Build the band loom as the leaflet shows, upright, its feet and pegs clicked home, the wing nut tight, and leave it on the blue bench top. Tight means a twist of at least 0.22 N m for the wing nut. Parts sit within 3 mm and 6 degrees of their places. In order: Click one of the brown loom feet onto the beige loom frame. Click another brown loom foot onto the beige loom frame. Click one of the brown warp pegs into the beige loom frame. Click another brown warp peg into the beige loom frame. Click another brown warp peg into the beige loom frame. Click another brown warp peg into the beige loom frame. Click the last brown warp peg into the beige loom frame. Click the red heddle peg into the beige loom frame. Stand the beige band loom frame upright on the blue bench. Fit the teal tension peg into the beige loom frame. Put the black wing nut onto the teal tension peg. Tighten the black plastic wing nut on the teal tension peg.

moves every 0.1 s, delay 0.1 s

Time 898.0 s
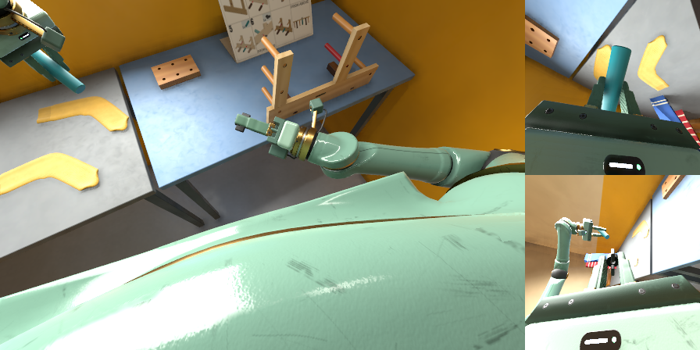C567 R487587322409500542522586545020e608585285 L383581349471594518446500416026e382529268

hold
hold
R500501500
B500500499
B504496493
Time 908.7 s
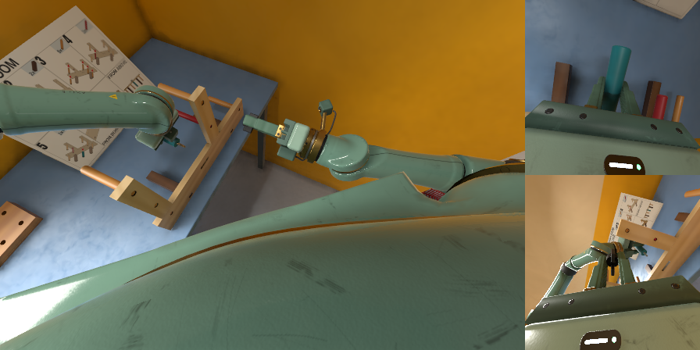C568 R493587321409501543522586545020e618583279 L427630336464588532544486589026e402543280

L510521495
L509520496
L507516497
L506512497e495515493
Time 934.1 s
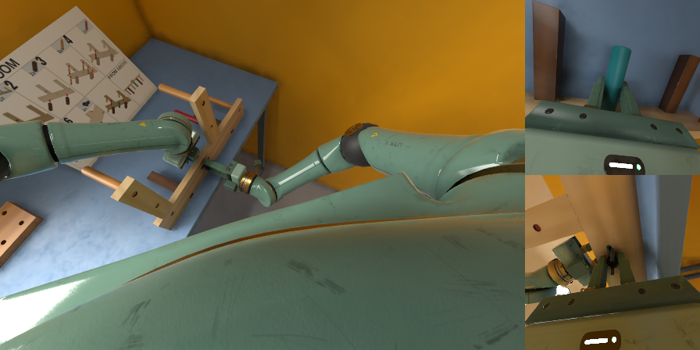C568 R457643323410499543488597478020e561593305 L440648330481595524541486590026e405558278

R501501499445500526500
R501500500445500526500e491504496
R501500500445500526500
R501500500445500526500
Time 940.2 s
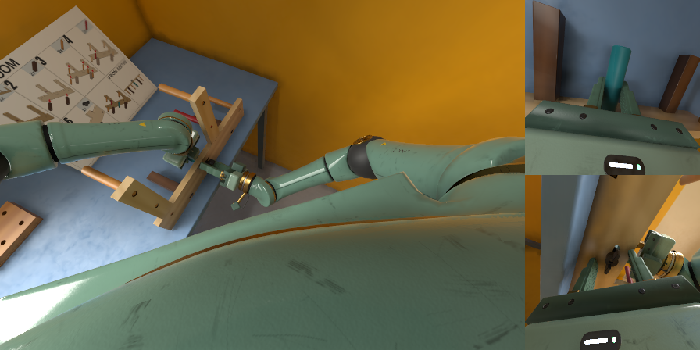C568 R457642323410499544467438429054e564596301 L440648330481595524541485590026e405558278

R502501499555500474500
R502501499555500474500
R501501499556500474500
R501501499556500474500e482495505
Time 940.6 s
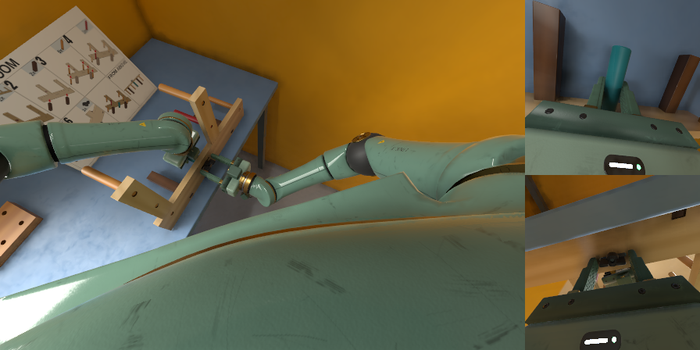C568 R457643323410499544457522412054e564595302 L440648330481595524541485590026e405558278

R501500500555500474500
R502500500555499474500
R502501499555499474500
R502501499555500474500
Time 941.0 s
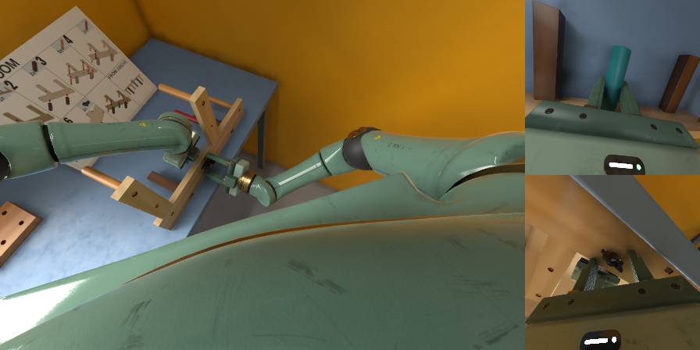C568 R457642323410499543476585452054e562593304 L440648330481595524541485590026e405558278

R502501500552500476460
R501501499533500485460
R501501499513500494460
R502500499502500499490
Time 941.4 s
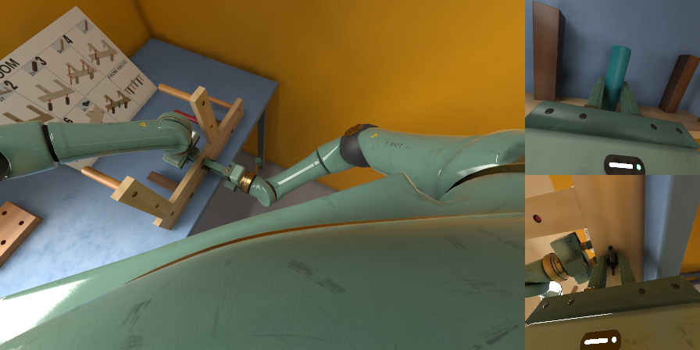C568 R457643323410498544503599510020e560592305 L440648330481595524542485590026e405558278

R502500499496500502490
R501500499477500511490
R501500499457500520500e491502497
R501500499447500525500
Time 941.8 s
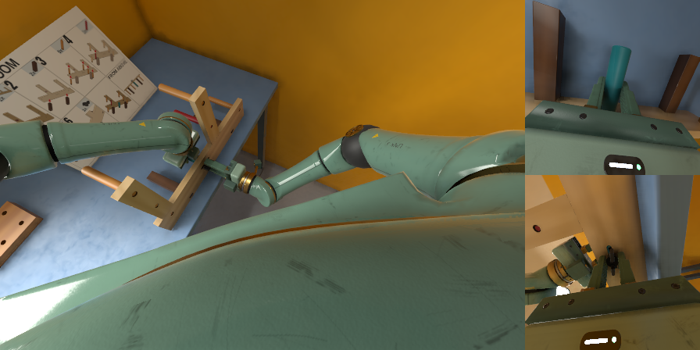C568 R457643323410499544493599488020e561593305 L440648330481595524542486590026e405558278

R501500499445500527500
R501500499445500527500
R501500499445500527500
R501500500445500526500e491503497
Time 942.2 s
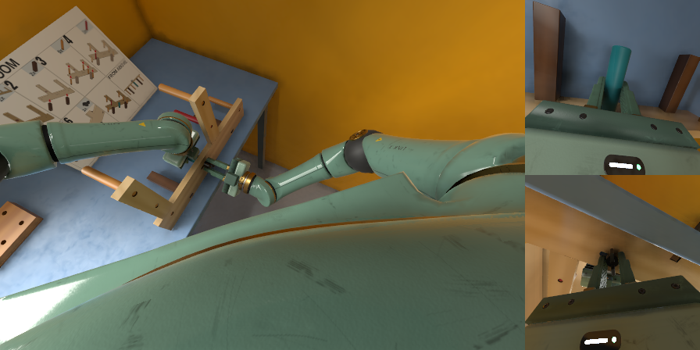C568 R457643323410499543460541418020e563595302 L440647330481595524542486590026e405558278

R501500499444500526500
R501500500444500527500
R501500500445501527500
R501500499445501526500
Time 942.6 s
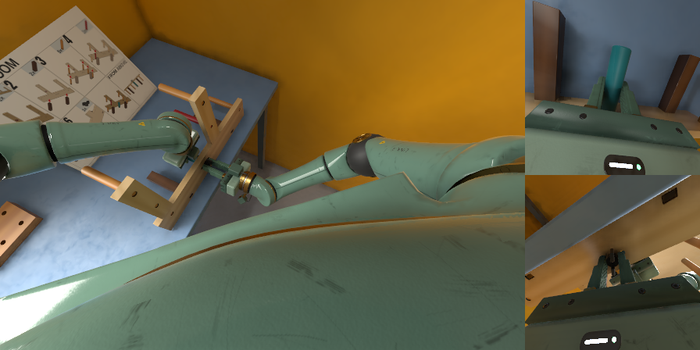C568 R457643323410498543462454419020e564596301 L440647330481595524542485590026e405558278

R501499500444500526500e489501498
R501500500444500526500
R501500500449500524500
R501500500467501516500
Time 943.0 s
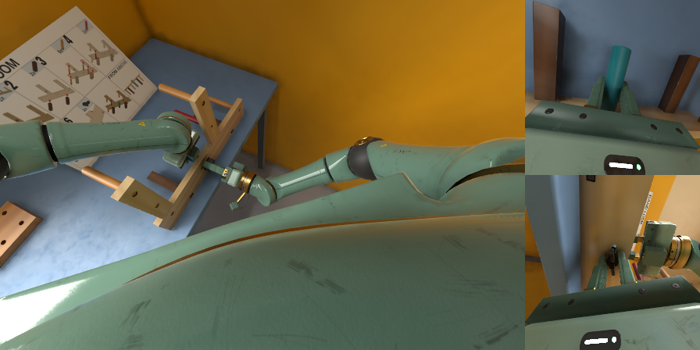C568 R457643323410499543488405471020e565597300 L440647330481595524541485590026e405558278

R501500500487500506534
R501500500498500501500
hold
hold
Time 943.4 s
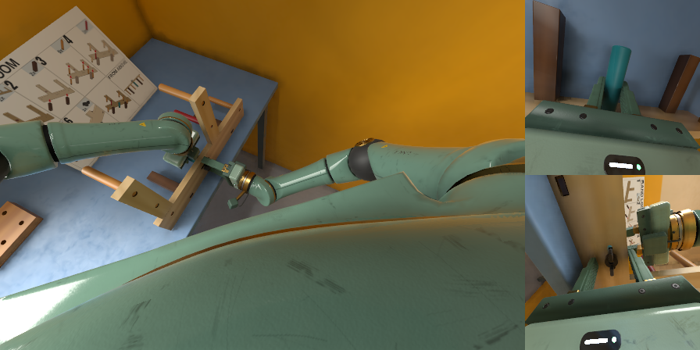C568 R457642323410499543497400491054e565597299 L440648330481595524541485590026e405558278

R502501499504500498500
R502501499523500490500
R502501500543500480500
R502501500554500475500e485497505
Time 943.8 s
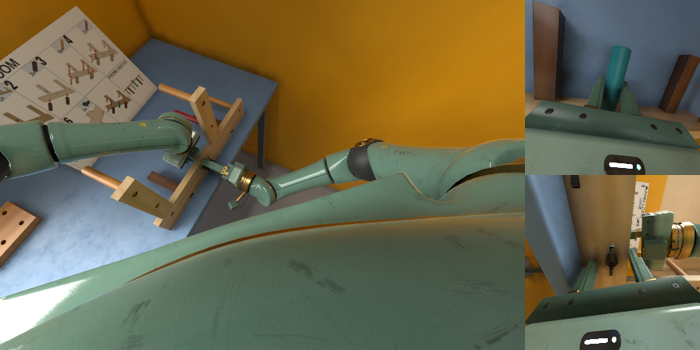C568 R457643323410499543482410460054e565597299 L440648330481595524541485590026e405558278

R502501499556500474500
R501501499556500474500
R501500499555500474500
R502500499555500474500e484496505
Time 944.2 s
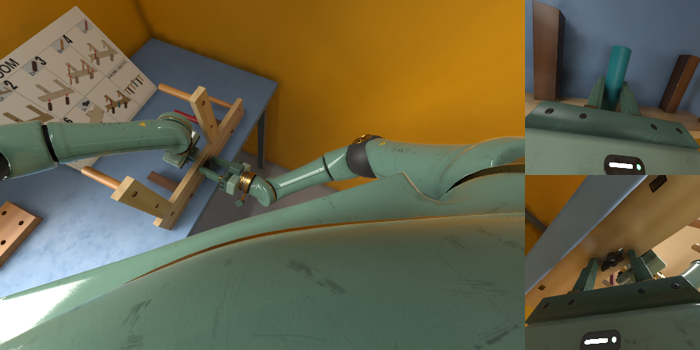C568 R457643323410499543459467415054e564596301 L440647330481595524541485590026e405558278

R502501499556500475500
R501501499556500474500
R501501499555500474500
R502500500555500474500
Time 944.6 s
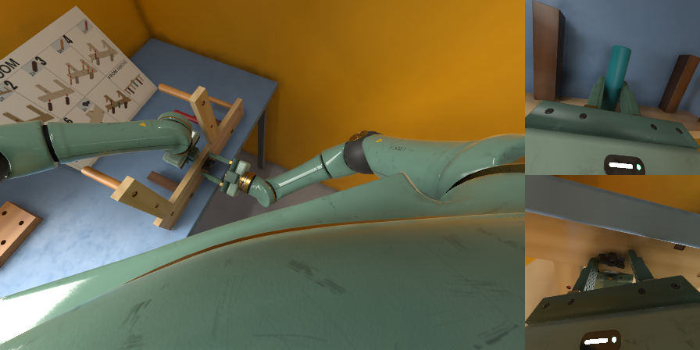C568 R457643323410499544465562430054e562594303 L440648330481595524541485590026e405558278

R502501500556499474500e483494506
R502501500556500474500
R502501499552500476460
R502500499532500484460
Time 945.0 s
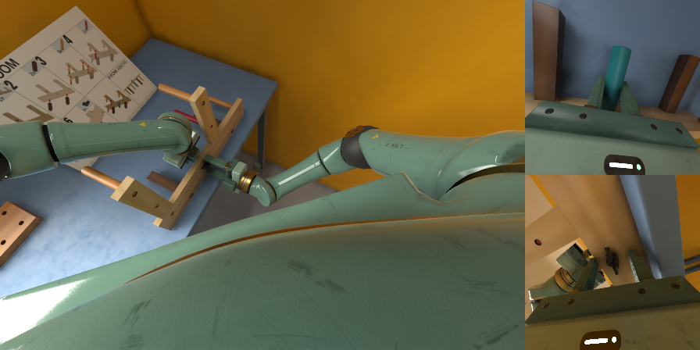C568 R457643323410498543493599490049e561593304 L440648330481595524541485590026e405558278

R501500499512500494467
hold
R501501499496500502500
R501500499477500511500
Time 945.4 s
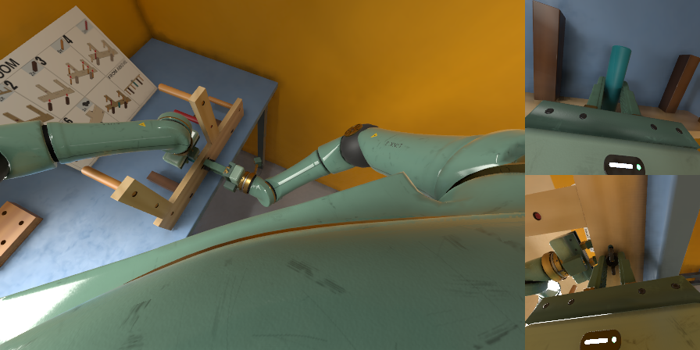C568 R457643323410498543502600508021e560592305 L440648330481595524541486590026e405558278

R501500500457500520500e491502497
R501500500447500525500
R501500500445500526500
R501500499445500526500
